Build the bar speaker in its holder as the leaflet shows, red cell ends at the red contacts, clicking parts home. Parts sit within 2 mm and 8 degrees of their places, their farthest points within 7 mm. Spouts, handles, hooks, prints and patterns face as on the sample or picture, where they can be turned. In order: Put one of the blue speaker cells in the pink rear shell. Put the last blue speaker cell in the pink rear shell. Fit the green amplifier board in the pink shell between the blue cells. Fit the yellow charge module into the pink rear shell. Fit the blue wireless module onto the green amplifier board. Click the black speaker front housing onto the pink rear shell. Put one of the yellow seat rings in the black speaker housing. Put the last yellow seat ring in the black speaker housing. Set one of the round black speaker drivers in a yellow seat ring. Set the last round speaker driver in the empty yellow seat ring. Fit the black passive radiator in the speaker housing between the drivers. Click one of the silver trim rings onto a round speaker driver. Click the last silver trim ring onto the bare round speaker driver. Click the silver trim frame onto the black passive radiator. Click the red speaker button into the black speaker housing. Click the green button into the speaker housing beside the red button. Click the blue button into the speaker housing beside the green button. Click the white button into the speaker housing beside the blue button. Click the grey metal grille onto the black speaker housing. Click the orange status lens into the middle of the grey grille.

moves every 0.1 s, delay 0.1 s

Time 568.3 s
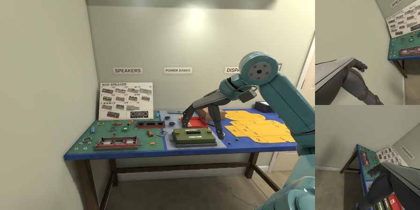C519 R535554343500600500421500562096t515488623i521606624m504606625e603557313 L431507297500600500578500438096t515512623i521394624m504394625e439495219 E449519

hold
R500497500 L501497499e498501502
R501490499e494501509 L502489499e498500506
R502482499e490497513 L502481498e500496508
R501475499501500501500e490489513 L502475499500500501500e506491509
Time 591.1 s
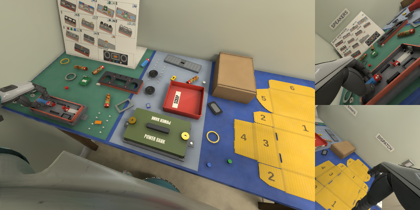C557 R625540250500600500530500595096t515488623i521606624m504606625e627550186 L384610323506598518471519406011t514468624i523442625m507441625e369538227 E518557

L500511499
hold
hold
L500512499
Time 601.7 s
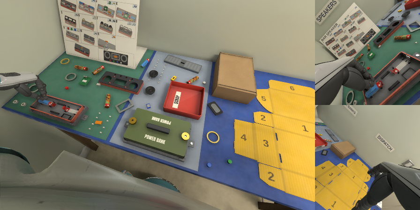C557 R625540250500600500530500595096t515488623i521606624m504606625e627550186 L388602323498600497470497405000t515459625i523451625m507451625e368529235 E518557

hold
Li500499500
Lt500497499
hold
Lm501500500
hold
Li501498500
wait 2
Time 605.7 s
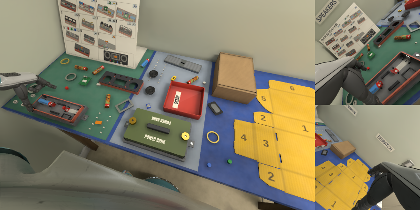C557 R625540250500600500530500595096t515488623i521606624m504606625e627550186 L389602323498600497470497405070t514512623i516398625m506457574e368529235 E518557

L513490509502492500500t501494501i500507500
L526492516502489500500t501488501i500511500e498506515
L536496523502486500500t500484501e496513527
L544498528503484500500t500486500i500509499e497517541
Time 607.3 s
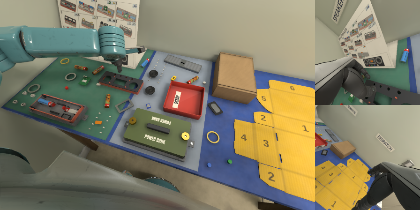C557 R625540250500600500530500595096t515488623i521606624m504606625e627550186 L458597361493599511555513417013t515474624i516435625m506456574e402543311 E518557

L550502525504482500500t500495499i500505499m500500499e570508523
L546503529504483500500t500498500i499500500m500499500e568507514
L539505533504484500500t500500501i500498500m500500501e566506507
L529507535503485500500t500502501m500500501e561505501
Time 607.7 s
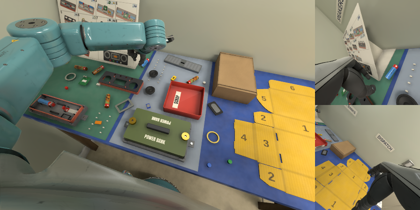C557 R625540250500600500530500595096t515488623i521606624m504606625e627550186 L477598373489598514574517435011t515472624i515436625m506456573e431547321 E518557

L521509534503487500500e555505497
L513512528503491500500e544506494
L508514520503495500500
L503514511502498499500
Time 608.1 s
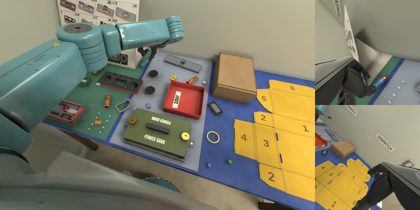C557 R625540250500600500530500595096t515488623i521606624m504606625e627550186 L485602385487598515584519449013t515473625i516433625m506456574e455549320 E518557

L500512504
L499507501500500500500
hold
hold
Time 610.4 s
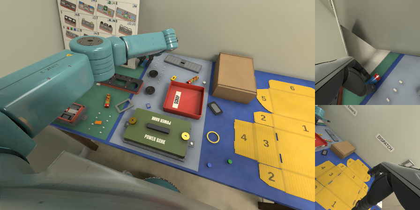C557 R625540250500600500530500595096t515488623i521606624m504606625e627550186 L482614389487598515585519451008t515469625i516436626m506457574e459555318 E518557

Lt500495500i500506500
Lt500497499i500503499
Lt501490496i502510496m500500498
Lt502484494i503516494m500500497
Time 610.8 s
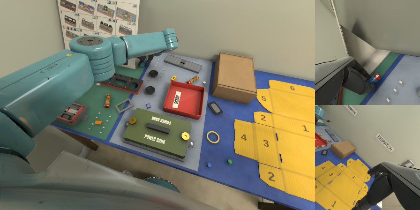C557 R625540250500600500530500595096t515488623i521606624m504606625e627550186 L482613389487598515585519451005t515467625i515438626m506456574e459555318 E518557

Lt502482493i503517493m500500497
Lt501482494i502517494m500500497
Lm500500497
Lm500500497
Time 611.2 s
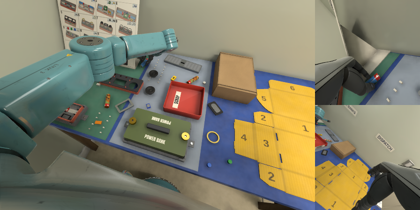C557 R625540250500600500530500595096t515488623i521606624m504606625e627550186 L482614389487598515585519451003t515466624i516439625m506456571e459555318 E518557

Lt502482494m500500497
hold
L500498500m500500497
L501497500
L502495500m500500497
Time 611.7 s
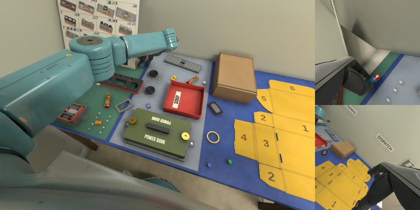C557 R625540250500600500530500595096t515488623i521606624m504606625e627550186 L482613389487598515585519450003t515466624i515439625m507456566e459555318 E518557

L503494499
L506494498
L508493497m500499498
L512493496
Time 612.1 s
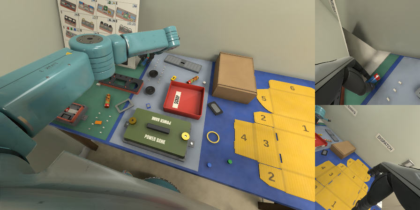C557 R625540250500600500530500595096t515488623i521606624m504606625e627550186 L483611388487598515585519450003t515466624i515439625m507456564e459554318 E518557

L514493495
L509496497
L504498499
hold
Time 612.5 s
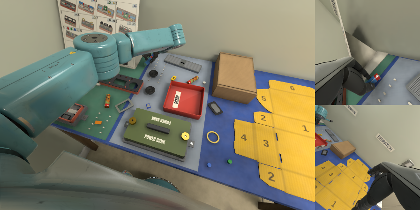C557 R625540250500600500530500595096t515488623i521606624m504606625e627550186 L488609387487598515585519451003t515466624i515439625m507455563e463553318 E518557

hold
hold
L499488500
L497477499
L494471494500503500500e475483509
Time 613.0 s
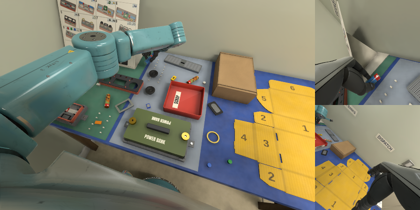C557 R625540250500600500530500595096t515488623i521606624m504606625e627550186 L487605387487598516585519451003t515466624i515439625m507455563e462552318 E518557

L490474490500507500500e464484510
L489482490499513501500
L491490492499517501500
L492494493499518501500
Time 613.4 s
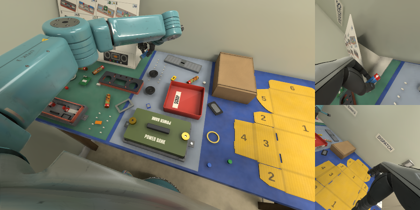C557 R625540250500600500530500595096t515488623i521606624m504606625e627550186 L484596383489598517577520439003t515466624i515439625m507455563e449546322 E518557

L491495493499519501500
L490497491498519501500
L490498491498519501500
L490499491499519501500e466493495
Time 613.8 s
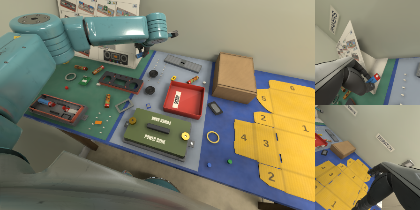C557 R625540250500600500530500595096t515488623i521606624m504606625e627550186 L480594380492598518557519420003t515466624i515439625m507455563e434544322 E518557

L489499490499519500500
L488500489498518500500
L488500489498518501500
L489500490499519501500
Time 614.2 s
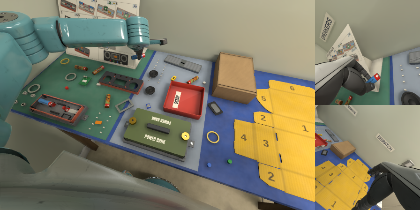C557 R625540250500600500530500595096t515488623i521606624m504606625e627550186 L476594376496598518533518408003t515466624i515439625m507455563e419543319 E518557

L489499490499519501500
L488500490499519500500
L488500490499519500500
L488500489499519501500
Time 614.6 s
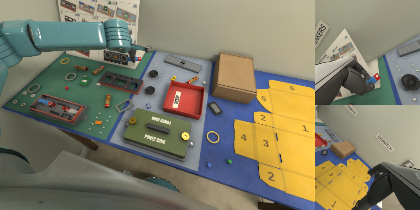C557 R625540250500600500530500595096t515488623i521606624m504606625e627550186 L471594371500598518506518402003t515466624i515439625m507455563e406542313 E518557

L489499489499519501500e474494483
L489499490499519500500e475494482
L488500490498518500500e477495482
L488501490498518501500
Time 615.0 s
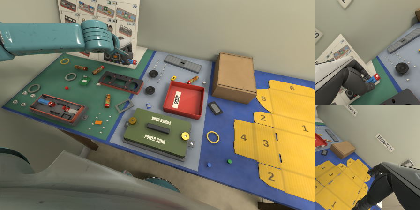C557 R625540250500600500530500595096t515488623i521606624m504606625e627550186 L467594367503599516479516404003t515466624i515439625m507455563e395540306 E518557

L489500490499519501500
L488500490499519501500
L488500490499519501500
L488500490499519501500
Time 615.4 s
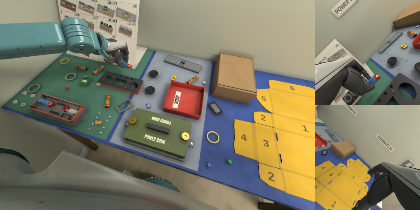C557 R625540250500600500530500595096t515488623i521606624m504606625e627550186 L462594362506599513453514413003t515466624i515439625m507455563e386539298 E518557

L488500490499519501500
L488500490499519501500
L489500490499519501500
L489500490499519501500
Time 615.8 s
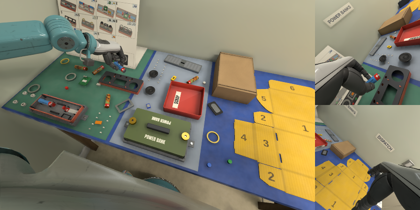C557 R625540250500600500530500595096t515488623i521606624m504606625e627550186 L457594358508599510431512429003t515466624i515439625m507455563e381538292 E518557

L489500490499519501500
L489500490498519501500
L489500490498520501500
L489500490499520501500
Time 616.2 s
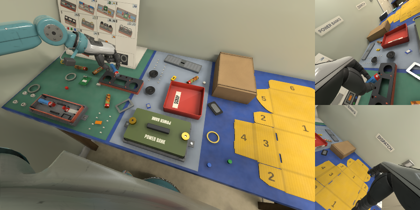C557 R625540250500600500530500595096t515488623i521606624m504606625e627550186 L452594353509599505414510450003t515466624i515439625m507455563e379538289 E518557

L489500489500519501500
L489500489500519501500
L489500490500519501500
L489500490500520501500
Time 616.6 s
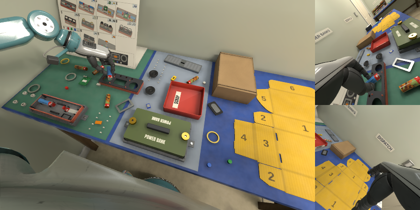C557 R625540250500600500530500595096t515488623i521606624m504606625e627550186 L448594349509600503403509475003t515465624i515439625m507455563e378538288 E518557

L489499490500520501500
L489500490500519502500
L489500490500519502500
L490500490500519502500e503497505
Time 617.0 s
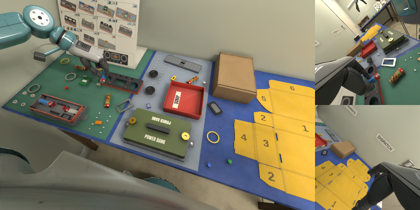C557 R625540250500600500530500595096t515488623i521606624m504606625e627550186 L443594344507600501400507503003t515465624i515439625m507455563e379539288 E518557

L490500490500519501500e504496506
L489500490500519502500
L489501489500519502500
L489501489500519502500
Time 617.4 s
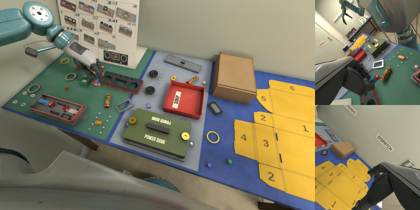C557 R625540250500600500530500595096t515488623i521606624m504606625e627550186 L439594340505600500405505531003t515465624i515439625m507455563e380538290 E518557

L490500491500517501500
L494499494500511501500
hold
L500500500
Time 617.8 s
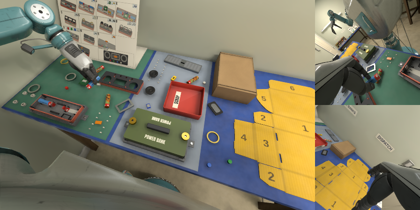C557 R625540250500600500530500595096t515488623i521606624m504606625e627550186 L435594336504600499413504550003t515465624i515439625m507455563e381538291 E518557

hold
hold
L495500495500507501500
L491500491500515501500
L489500490500519501500
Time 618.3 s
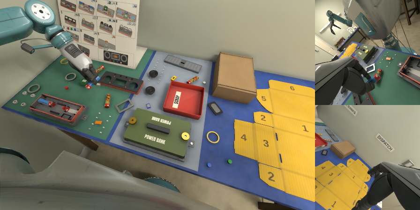C557 R625540250500600500530500595096t515488623i521606624m504606625e627550186 L434594336503600499415503553003t515465624i515439625m507455563e381538292 E518557

L489500490500519501500
L490500490500519501500
L490500489500519502500
L489500489500519502500
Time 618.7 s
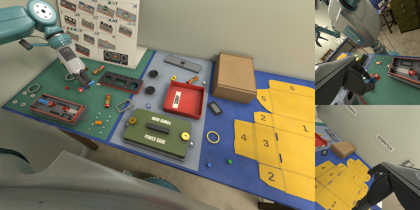C557 R625540250500600500530500595096t515488623i521606624m504606625e627550186 L430594332501600498433502574003t515465624i515439625m507455563e382538293 E518557

L489500490500519502500
L489499490500519501500
L489500489500519501500
L489500489500519501500
